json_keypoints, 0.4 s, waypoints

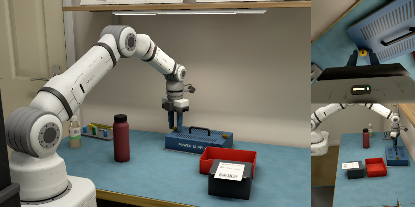R 736 -148 74, 1 0 -100, -46 -89 -1, 34. Base. Camera -681 -627 546, 90 36 -24, 37 -93 -2
{"arm": {"points": [734.8, -147.8, 194.3, 748.5, -123.7, 74.5, 723.6, -171.8, 74.2]}, "base": [0.0, 0.0, 0.000]}

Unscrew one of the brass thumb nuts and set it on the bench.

{"arm": {"points": [735.2, -147.5, 193.7, 755.3, -128.3, 73.8, 717.5, -167.2, 73.5]}}
